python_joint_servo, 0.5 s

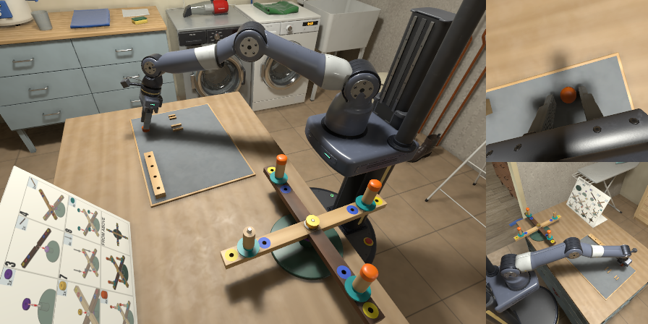R joints 27 78 23 12 61 -36, 740 -297 44, 35 3 -94, 9 -100 0, 41. Torso joints 533. Base. Camera 696 637 636, -26 -69 -67, -94 34 2
arm.servo_j([0.467, 1.367, 0.405, 0.208, 1.071, -0.625])
arm.gripper.move(0.041)
torso.move(0.533)
base.move(0.000, 0.000, 0.000)

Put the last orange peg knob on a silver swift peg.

arm.servo_j([0.471, 1.392, 0.405, 0.224, 1.050, -0.647])
